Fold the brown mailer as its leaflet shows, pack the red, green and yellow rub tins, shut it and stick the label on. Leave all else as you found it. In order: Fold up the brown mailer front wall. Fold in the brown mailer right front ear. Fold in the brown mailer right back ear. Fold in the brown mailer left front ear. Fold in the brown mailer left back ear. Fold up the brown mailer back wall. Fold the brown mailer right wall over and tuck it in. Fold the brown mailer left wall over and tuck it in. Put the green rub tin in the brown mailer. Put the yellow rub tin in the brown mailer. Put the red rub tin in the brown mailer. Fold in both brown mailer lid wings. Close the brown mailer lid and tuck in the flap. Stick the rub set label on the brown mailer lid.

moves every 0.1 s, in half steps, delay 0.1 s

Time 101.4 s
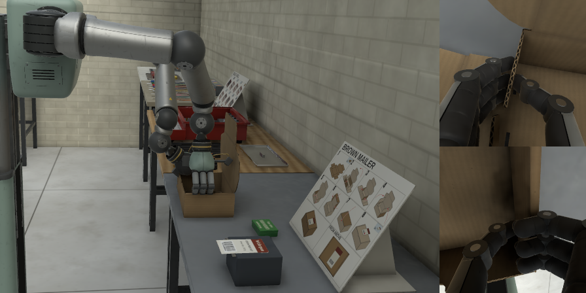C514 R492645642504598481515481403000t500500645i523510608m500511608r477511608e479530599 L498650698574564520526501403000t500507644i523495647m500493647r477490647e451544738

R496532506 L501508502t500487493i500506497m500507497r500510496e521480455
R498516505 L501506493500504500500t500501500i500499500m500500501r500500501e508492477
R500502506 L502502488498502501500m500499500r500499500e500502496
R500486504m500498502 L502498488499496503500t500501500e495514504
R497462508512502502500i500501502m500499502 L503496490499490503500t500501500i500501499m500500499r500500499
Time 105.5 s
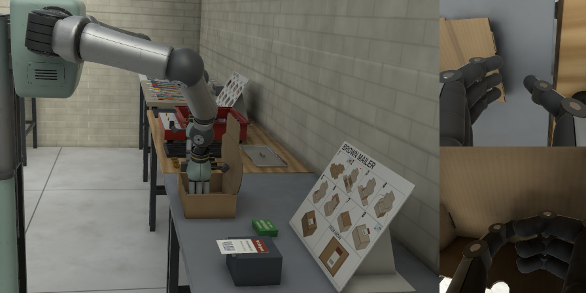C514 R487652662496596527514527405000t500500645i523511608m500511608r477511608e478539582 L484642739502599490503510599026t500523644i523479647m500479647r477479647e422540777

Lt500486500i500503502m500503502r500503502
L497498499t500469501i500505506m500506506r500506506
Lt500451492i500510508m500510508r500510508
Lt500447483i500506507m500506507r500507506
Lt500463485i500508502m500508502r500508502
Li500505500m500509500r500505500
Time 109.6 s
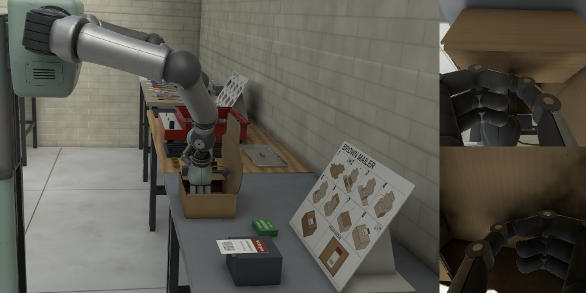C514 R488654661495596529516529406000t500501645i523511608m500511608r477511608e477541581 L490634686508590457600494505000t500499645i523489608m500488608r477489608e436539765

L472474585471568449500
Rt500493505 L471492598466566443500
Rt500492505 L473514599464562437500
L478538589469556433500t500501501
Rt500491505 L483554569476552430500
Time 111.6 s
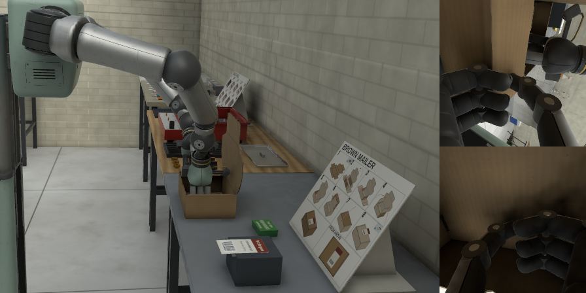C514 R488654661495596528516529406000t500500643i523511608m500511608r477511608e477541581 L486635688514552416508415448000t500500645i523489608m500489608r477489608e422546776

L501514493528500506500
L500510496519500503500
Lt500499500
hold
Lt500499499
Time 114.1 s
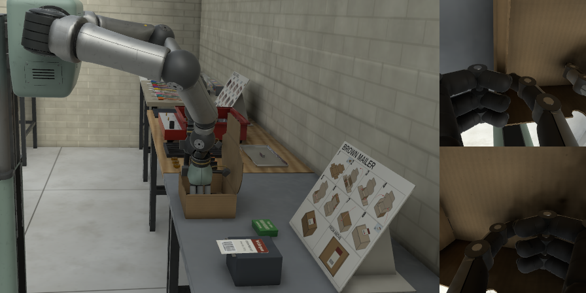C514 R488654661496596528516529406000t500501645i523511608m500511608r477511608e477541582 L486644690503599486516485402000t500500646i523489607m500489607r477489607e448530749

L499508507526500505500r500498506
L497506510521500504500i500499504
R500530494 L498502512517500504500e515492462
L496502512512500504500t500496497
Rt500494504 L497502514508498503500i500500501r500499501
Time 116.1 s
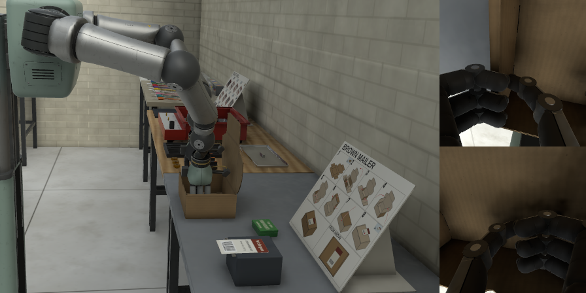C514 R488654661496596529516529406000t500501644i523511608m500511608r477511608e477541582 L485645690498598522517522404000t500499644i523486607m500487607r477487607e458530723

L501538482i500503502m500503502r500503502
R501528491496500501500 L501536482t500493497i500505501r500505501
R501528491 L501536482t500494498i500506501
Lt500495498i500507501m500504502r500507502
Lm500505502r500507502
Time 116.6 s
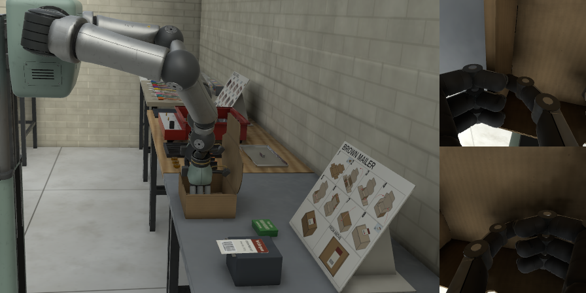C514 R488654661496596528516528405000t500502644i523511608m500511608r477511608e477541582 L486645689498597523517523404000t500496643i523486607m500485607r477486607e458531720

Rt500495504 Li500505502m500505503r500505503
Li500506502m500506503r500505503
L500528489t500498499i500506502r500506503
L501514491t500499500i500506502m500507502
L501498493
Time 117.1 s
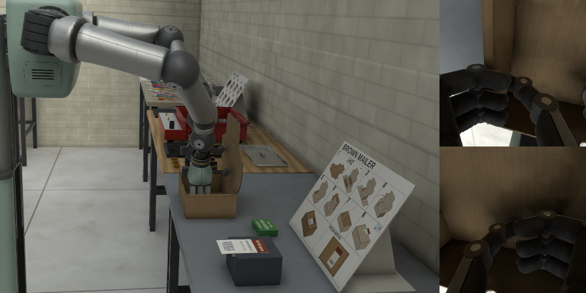C514 R488654661496596528516528405000t500501644i523511608m500511608r477511608e477541582 L486645688497597524517524404000t500494643i523489609m500488609r477488609e458530720

L501482493t500500499
R501496487 L499460492487500499500t500504501i500503500r500503501
R501450482 L496440491473500496500t500506502i500498499m500498498r500498499
R495404483t500500501 L480434519472484494500i500496498m500496498r500496498
R489378472t500503498 L453438560481464495500
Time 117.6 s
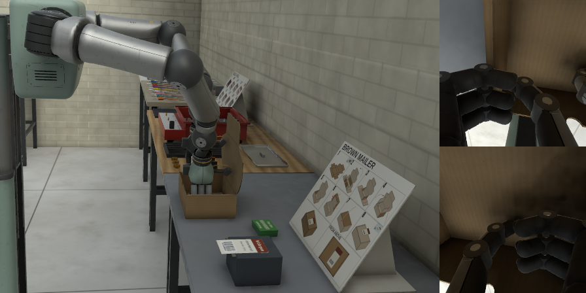C514 R489651658495596527515528405000t500497647i523511608m500511608r477511608e477538579 L487637686498599512516513402000t500496644i523493610m500493610r477493611e457524730

R486386460 L437446584488454496500i500497499
R491406450e488436442 L436454586491452499500
R499440438494512502500e486452450 L438464581491452499500m500499500
R510468429489530504500 L437474579491452499500
R514486417483540507500 L433484581492452501500
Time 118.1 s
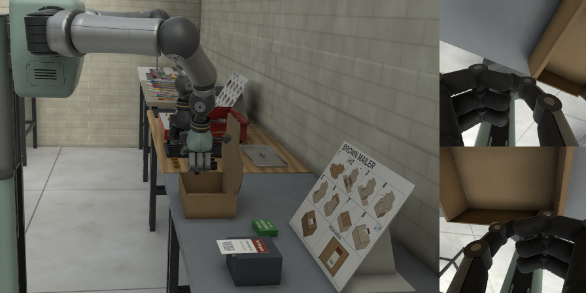C514 R488623644497597525508525404000t500500645i523511608m500511608r477511608e474519561 L470622709501600498558498419000t500499645i523489608m500489608r477489608e434517769

R516490405481544507500 L431494580494454502500
R519492387481548506500 L426498579496454501500e403506565
R520496378483546505500e472488447 L426500577499456503500e402502557
R514498410486532503500 L424500574499458503500
R505498464 L423500572497458503500
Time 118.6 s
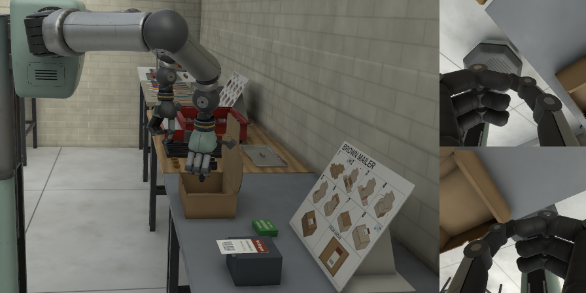C514 R492621618499599511470510405000t500500645i523511608m500511608r477511608e468516549 L453621729501600494585495448000t500500645i523489608m500489608r477489608e411518786

L418502576497456503500
L416502579500456504500
L416502575499458503500
L414500571499458503500
L439498546499470503500
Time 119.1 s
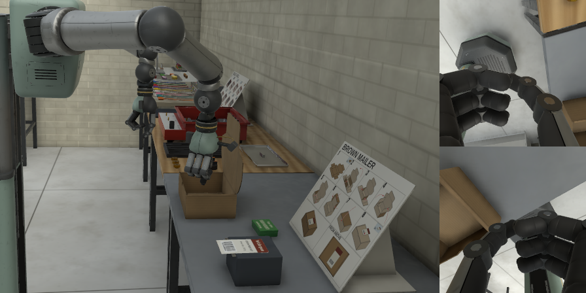C514 R493621614499600508465507407000t500500645i523511608m500511608r477511608e467516547 L432621750502600492599497487000t500500645i523489608m500489608r477489608e374524795

L474500515
L498500501501498502500
hold
hold
hold
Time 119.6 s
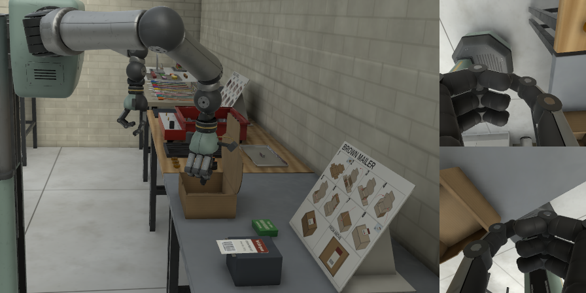C514 R493621614499600508465507407000t500500645i523511608m500511608r477511608e467516548 L424621757502600491600498500000t500500645i523489608m500489608r477489608e361526794

L495498498
R495498498 L495498498
hold
hold
hold
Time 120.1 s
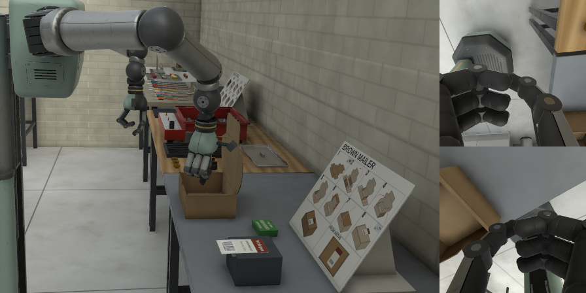C514 R493620614499600508465507407000t500500645i523511608m500511608r477511608e467516547 L424621757502600491600498500000t500500645i523489608m500489608r477489608e361526794

Rt500494502i500502505m500501506r500502506
Rt500476507i500514525m500513525r500513525
Rt500451506i500539538m500539538r500539538
Rt500438501i500556532m500556531r500556531
Rt500447495i500549514m500549514r500550514
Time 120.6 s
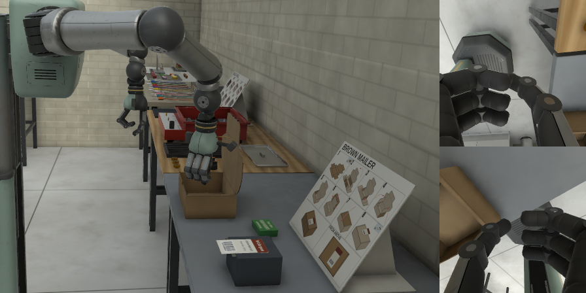C514 R493621614499600508465507407025t500481651i523524633m500524633r477524633e467516547 L424621757502600491600498500000t500500645i523489608m500489608r477489608e361526794

Rt500465493
Rt500480493i500511498m500511498r500511498
hold
hold
Rt500497499 Lt500507503i500498507m500499505r500498505
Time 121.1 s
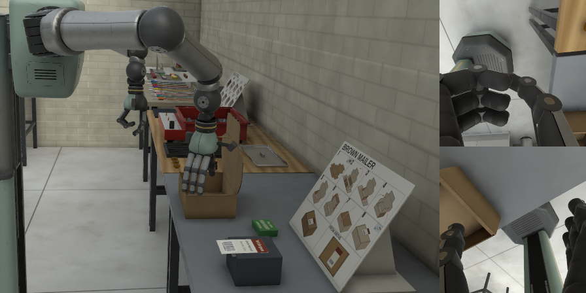C514 R493621614499600508465507407126t500427646i523574647m500573647r477574647e467516547 L424621757502600491600498500000t500500645i523489608m500489608r477489608e361526794

Lt500525507i500487525m500487525r500486525
Lt500549507i500461538m500461538r500461538
Lt500561500i500444530m500444531r500444531
Lt500549497i500450514m500450514r500451514
Lt500532495
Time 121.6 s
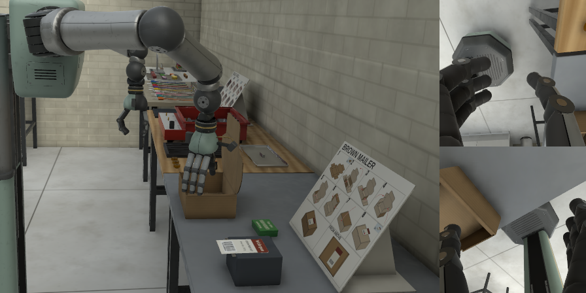C514 R493621614499600508465507407126t500424645i523574647m500574647r477574647e467516547 L424621757502600491600498500064t500537653i523455646m500456646r477456646e361526794

Lt500522493
Lt500513495i500497499m500497499r500496499
R499500496t500501500i500499500m500499500r500499500
R529502469497492499500t500504500i500496500m500496500r500496500
R571504430495478498500t500508500i500492500m500493500r500492500
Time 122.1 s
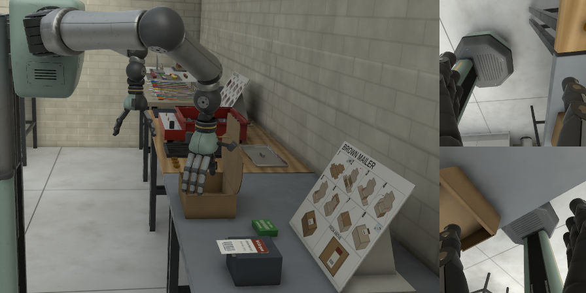C514 R493621614499600508465507407126t500424645i523574647m500574647r477574647e467516547 L424621757502600491600498500126t500574646i523426647m500427647r477427647e361526794

R592508422493470499500t500510500i500490500m500491500r500490500
R595512436492470497500t500510500i500490500m500490500r500490500
R591516468492470497500t500509500i500496500m500495500r500496500
R587516495494470496500t500506499i500496499m500496499r500496499
R582520521495470498500t500499499i500497499m500497499r500497499
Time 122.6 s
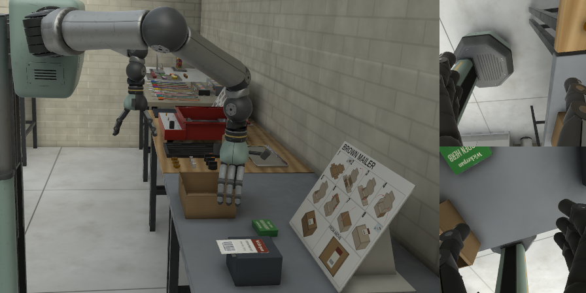C514 R516624598499600502489502401106t500437646i523561647m500561647r477561647e469516552 L424621756502600492600498500126t500576645i523426647m500426647r477426647e361526794

R577528542497468499500t500499500r500497500
R572532561499470498500t500501500i500499500m500499500r500499500
R567534576499472498500t500503501i500497501m500497501r500497501
R551528568499478498500t500501499i500500501m500500501r500499500
R524512538t500502499r500501500
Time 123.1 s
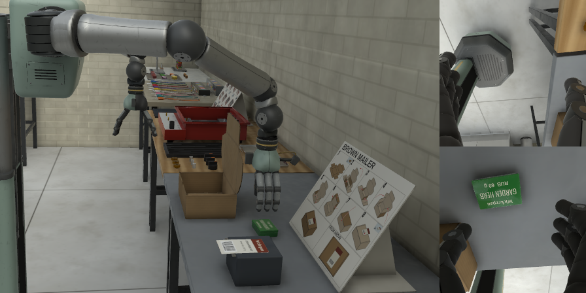C514 R537632611499600500518500402102t500439645i523558646m500558646r477558647e479524580 L424621757502600491600498500126t500576645i523426647m500426647r477426647e361526794

Ri500501500m500501500r500501500
R497496493501500497500t500501500 L496496495
hold
hold
R498500501
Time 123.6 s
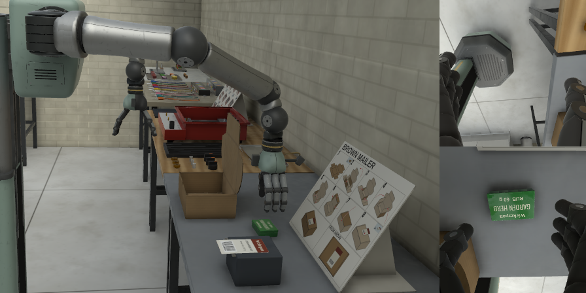C514 R541633615500600500523500403100t500440645i523558647m500558647r477558647e479526587 L424621757502600491600498500126t500576645i523426647m500426647r477426647e361526794

R498500501
R500500500
hold
hold
hold
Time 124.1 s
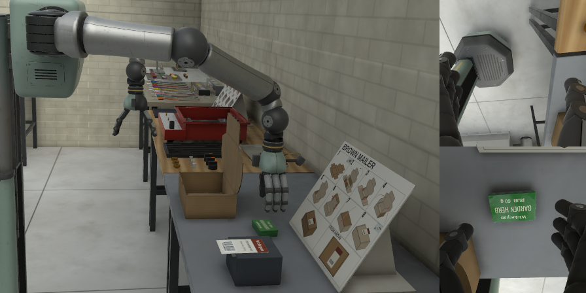C514 R541634616500600500523500403100t500440645i523558647m500558647r477558647e479527588 L424621757502600491600498500126t500576645i523426647m500426647r477426647e361526794

hold
R493534499
R489568500500502500500
R489584500
R497574497
R497552497
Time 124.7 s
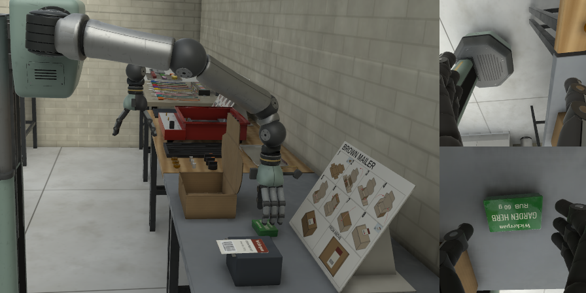C514 R540646616499600499522500402100t500440645i523558647m500558647r477558647e479536592 L424621757502600491600498500126t500576645i523426647m500426647r477426647e361526794

R497524499
R497508497
hold
hold
Rt500502500i500499500m500499500r500499500
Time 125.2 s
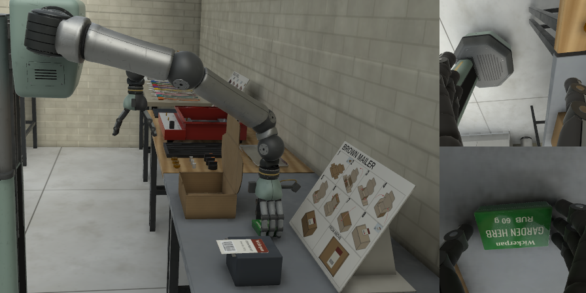C514 R540654616500600499522500402100t500440645i523558647m500558647r477558647e477542595 L424621757502600491600498500126t500576645i523426647m500426647r477426647e361526794

Rt500505500i500496500m500496500r500496500
hold
R497500497i500496500m500496500r500495500
Ri500496500m500496500r500495500
Rt500502500i500496500m500496500r500495500
Rt500502500i500496500m500496500r500495500
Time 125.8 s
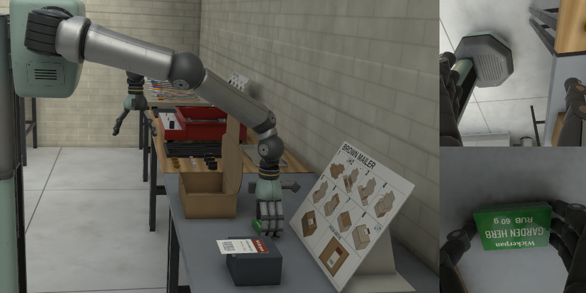C514 R540654616500600499522500402090t500445645i523553647m500553647r477552647e477542595 L424621757502600491600498500126t500576645i523426647m500426647r477426647e361526794

Rt500503500i500496500m500496500r500495500
Rt500504500i500496500m500496500r500495500
Rt500504500i500496500m500496500r500495500
Rt500501500i500496500m500496500r500499500
Rt500499500i500501500m500496500
Rt500503500i500499500m500499500r500499500
Rt500511500i500497500m500497500r500495500
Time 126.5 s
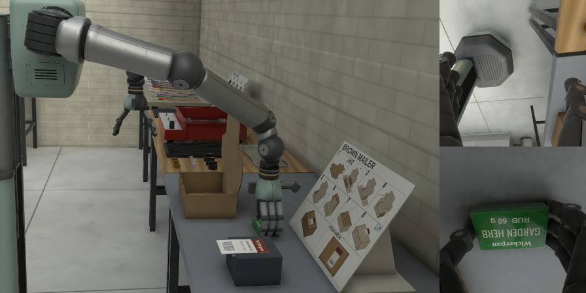C514 R540654616500600500522500402083t500446645i523548647m500547647r477547647e477542595 L424621757502600491600498500126t500576645i523426647m500426647r477426647e361526794

Rt500517500i500493500m500494500r500492500
Rt500518500i500492500m500493500r500491500
Rt500518499i500490499m500491499r500490499
hold
hold
Ri500491500m500491500r500490500
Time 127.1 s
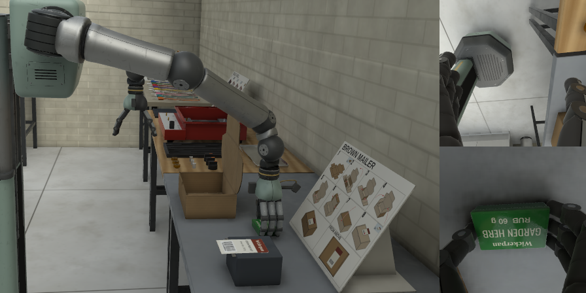C514 R540654616500600500522500402080t500449645i523547646m500546646r477546646e477542595 L424621757502600491600498500126t500576645i523426647m500426647r477426647e361526794

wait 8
R498496494
R498494494
hold
hold
hold
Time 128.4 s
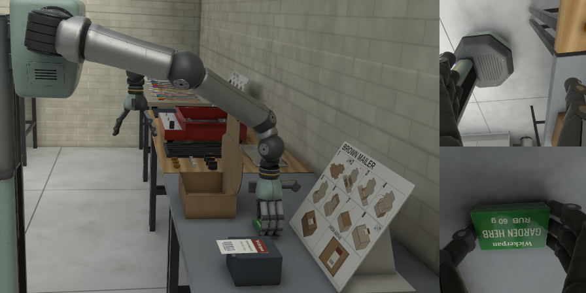C514 R540654616500600500522500402080t500449645i523547646m500546646r477546646e478542595 L424621757502600491600498500126t500576645i523426647m500426647r477426647e361526794

R497490497
R495476493
R495440478500506500500
R490406459500512500500e509436427
R470398447502524499500e500430394
R447414444503538501500e489436388
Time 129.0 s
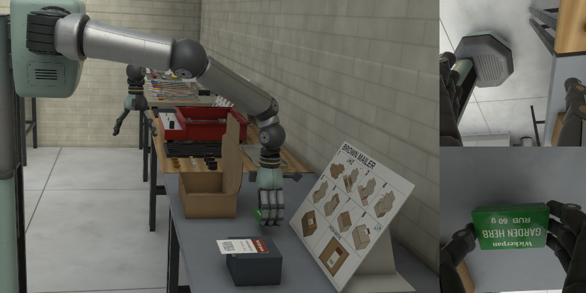C514 R539642612500600499517499402079t500449645i523547646m500546647r477546647e479532584 L424621757502600491600498500126t500576645i523426647m500426647r477426647e361526794

R419432449501552502500e475452385
R395452465501564502500
R386470494501570502500
R387484524501572502500
R403492559501572502500
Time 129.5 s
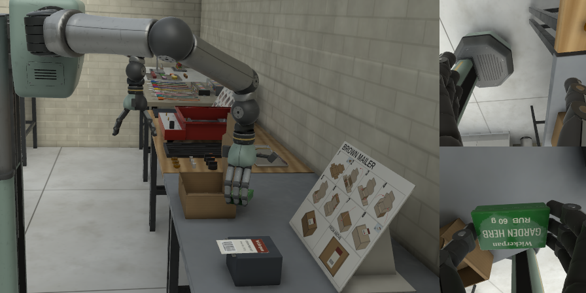C514 R516625602500600500467500406080t500449645i523547646m500546647r477546647e471521553 L424621757502600491600498500126t500576645i523426647m500426647r477426647e361526794

R425496586501570502500
R449500604499562503500
R461502613499556503500e533512586
R470502618501554502500e532492601
R471502620501550502500e530496611
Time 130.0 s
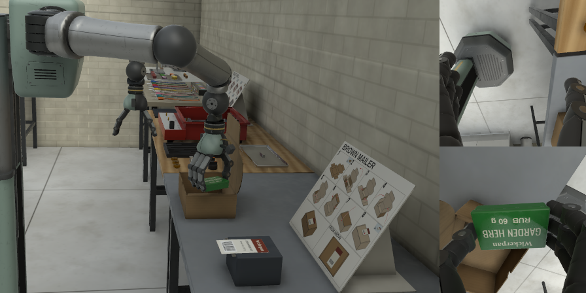C514 R499625626500600499419500442080t500449645i523547646m500546647r477546647e475525563 L424621757502600491600498500126t500576645i523426647m500426647r477426647e361526794

R474502618500540500500
R480502616502530499500e512504610
R484506616502522499500e504496617
R490506614500516500500e493506617
R494508614500516500500e486518620
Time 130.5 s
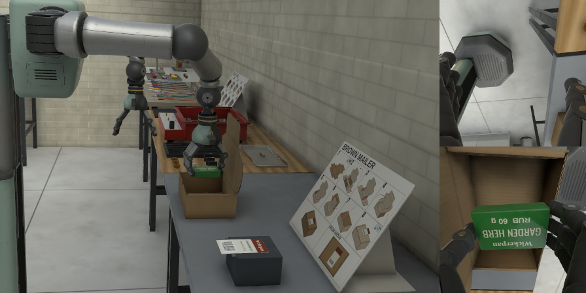C514 R493626659500600500404500473080t500449645i523547646m500546647r477546647e480525593 L424621757502600491600498500126t500576645i523426647m500426647r477426647e361527794

R498514607502516499500e478520610
R498544565
R499576518
R499588496502500499500
R500580494
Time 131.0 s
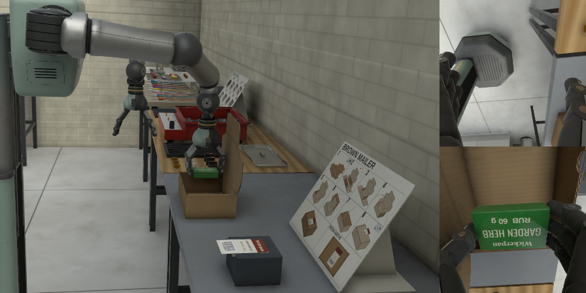C514 R493637681499600499401499483080t500449645i523547646m500546647r477546647e475533617 L424621757502600491600498500126t500576645i523426647m500426647r477426647e361526794

R498564494
R499542496
R499524498
R497514497t500513500i500493500m500493500r500492500
R499504496t500504500i500498500m500498500r500497500
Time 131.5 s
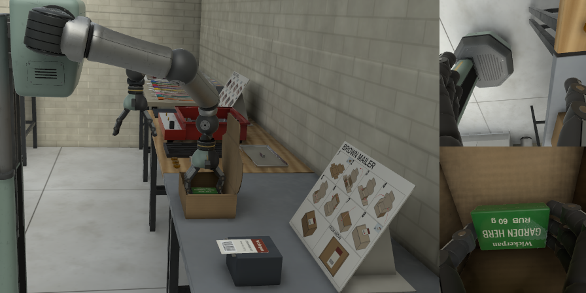C514 R493652681500600500401500483080t500449645i523547646m500546647r477546647e472543620 L424621757502600491600498500126t500576645i523426647m500426647r477426647e361526794

Rt500499500i500501500m500501500r500501500
hold
Rt500499500i500501500m500501500r500501500
Ri500501500m500501500r500501500
Rt500497500i500503500m500503500r500503500
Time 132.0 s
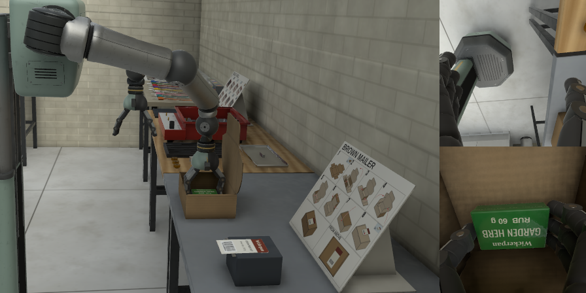C514 R493653680500600500401500483084t500447645i523548646m500548647r477548647e472543620 L424621757502600491600498500126t500576645i523426647m500426647r477426647e361526794

Rt500494500i500506500m500507500r500507500
Rt500493500i500507500m500507500r500508500
Rt500494500
Rt500495500
Rt500497499
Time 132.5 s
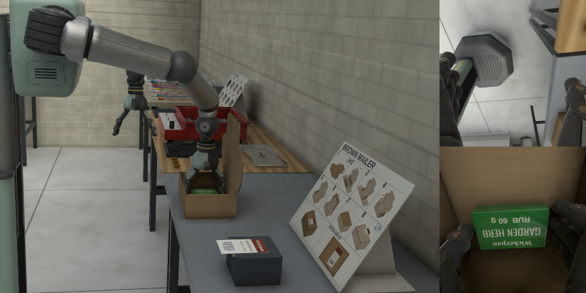C514 R493653680500600500401500483097t500441645i523555647m500555647r477555647e472543620 L424621757502600491600498500126t500576645i523426647m500426647r477426647e361526794

Rm500501500
Rt500500499
hold
Rt500501500
Rt500501500
Rt500501500
R499496498t500502500
R499484498t500502501
R497466499
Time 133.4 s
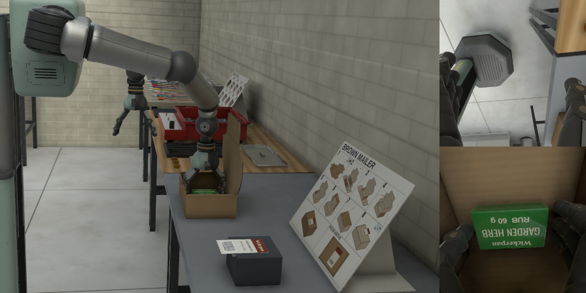C514 R493653680500600500401500483097t500441644i523556647m500556647r477556647e472543620 L424621757502600491600498500126t500576645i523426647m500426647r477426647e361526794

R497440499
R497420497
R499406496
R499410496
R497442499
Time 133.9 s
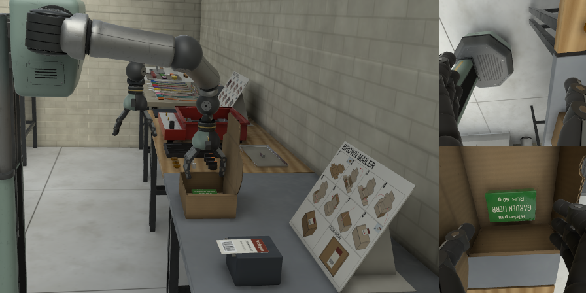C514 R493633680500600500401500483096t500442645i523556647m500556647r477556647e476533615 L424621757502600491600498500126t500576645i523426647m500426647r477426647e361526794

hold
hold
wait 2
R499498496
hold
R500498496
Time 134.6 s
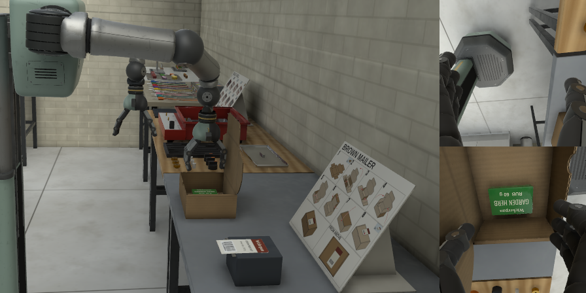C514 R493629681500600500401500483096t500442645i523556647m500556647r477556647e476529614 L424621757502600491600498500126t500576645i523426647m500426647r477426647e361526794

hold
hold
hold
R497492443500492500500t500498500i500502500m500502500r500502500
R495484390500484500500e523476396
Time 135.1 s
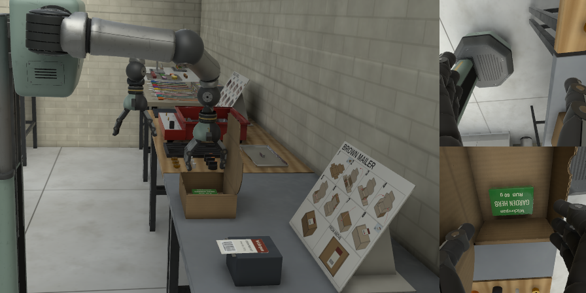C514 R493629679500600500402500482096t500442645i523556647m500556647r477556647e476529614 L424621757502600491600498500126t500576645i523426647m500426647r477426647e361526794

R494484367500482500500i500502500m500502500e519474380
R491488366500480500500e508480380
R491492370500474500500e500480382
R488496373500468500500e488484384
R484500375498464501500e480486392
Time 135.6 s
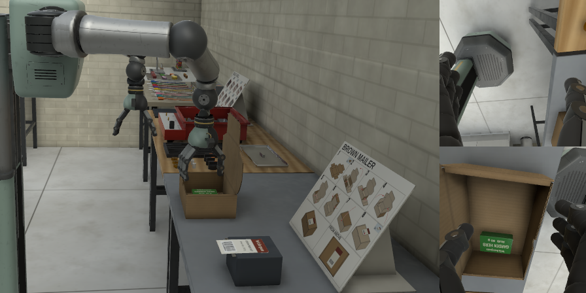C514 R491626644501600500408501462099t500441645i523558647m500558647r477557647e479523582 L424621757502600491600498500126t500576645i523426647m500426647r477426647e361526794

R483502371498462501500e471486391
R483502371500462500500e461484388
R480502370500462500500
R481502372500462500500
R480504370498462501500
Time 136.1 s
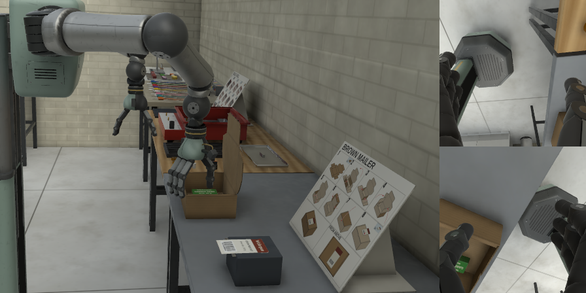C514 R486626609500600500427500432099t500441645i523558647m500558647r477557647e469519550 L424621757502600491600498500126t500576645i523426647m500426647r477426647e361526794

R482504374498464501500
R482506376500466500500
R482508374500468500500e408518412
R481510372498468501500
R480510370497466499500
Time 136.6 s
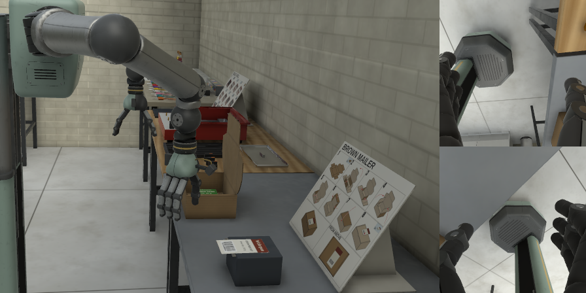C514 R480628575500600500453500412099t500441645i523558647m500558647r477557647e446521523 L424621757502600491600498500126t500576645i523426647m500426647r477426647e361526794

R480510375499466498500
R480512375500466500500
R479512373498466501500
R480512375497466499500
R482512385497468499500
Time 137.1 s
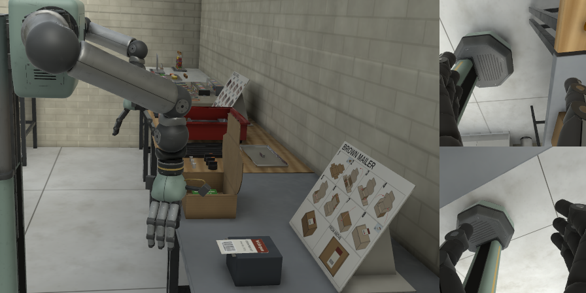C514 R475632540500600500483500401099t500441645i523558647m500558647r477558647e420525509 L424621757502600491600498500126t500576645i523426647m500426647r477426647e361526794

R487508430498480501500
R493502477500492500500
R500498500
hold
hold
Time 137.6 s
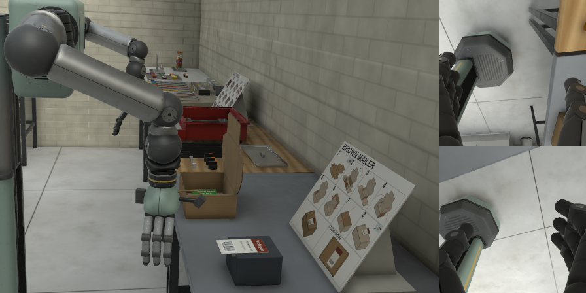C514 R472633527500600500495500400099t500441645i523558647m500558647r477558647e411527507 L424621757502600491600498500126t500576645i523426647m500426647r477426647e361526794

B505495500
B513487499
B523477499
B531469499
B537463499
